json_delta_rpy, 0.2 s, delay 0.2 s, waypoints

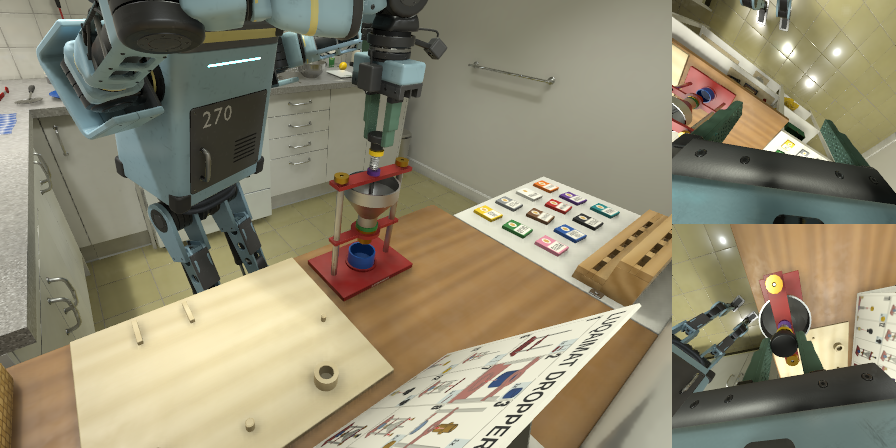R 529 -103 295, 1 1 -100, 91 -42 0, 34. L 388 191 348, 0 0 -100, 0 100 0, 110. Base. Camera 730 -638 488, -37 74 -56, 87 49 6

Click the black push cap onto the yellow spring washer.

{"right": {"position": {"x": 0.9, "y": -0.2, "z": -0.5}, "rotation": {"roll": -0.3, "pitch": 0.3, "yaw": 0.0}, "grip": 0.49}, "left": {"position": {"x": 1.3, "y": -0.7, "z": 1.2}}}
